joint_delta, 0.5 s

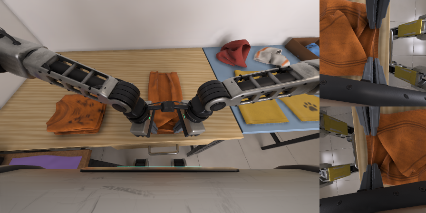R joints 83 43 -108 135 72 -60 -6, 256 -67 825, -7 30 -95, 98 18 -2, 2. L joints 90 29 -115 131 71 -53 6, 255 22 823, -6 -31 -95, -99 16 1, 3. Torso joints 374. Base. Head 0 58. Camera 109 0 1232, 53 0 -85, 0 -100 0

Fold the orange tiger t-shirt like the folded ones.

R534507535525582473515498 L533510538520588479501497 B500500500 E500500
